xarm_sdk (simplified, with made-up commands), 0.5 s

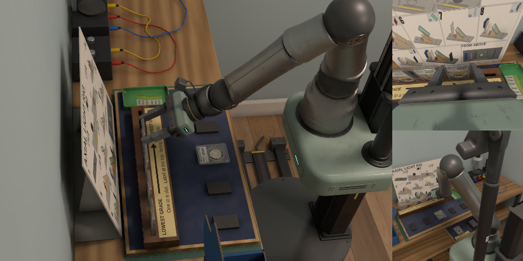R 556 79 924, 87 0 -50, 0 -100 0, 62. Camera 642 1015 2043, -15 -63 -76, -99 14 7
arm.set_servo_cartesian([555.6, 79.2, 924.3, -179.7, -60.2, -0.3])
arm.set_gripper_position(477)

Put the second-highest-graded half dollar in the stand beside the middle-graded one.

arm.set_servo_cartesian([555.6, 79.2, 920.3, -179.7, -60.2, -0.3])
arm.set_gripper_position(593)
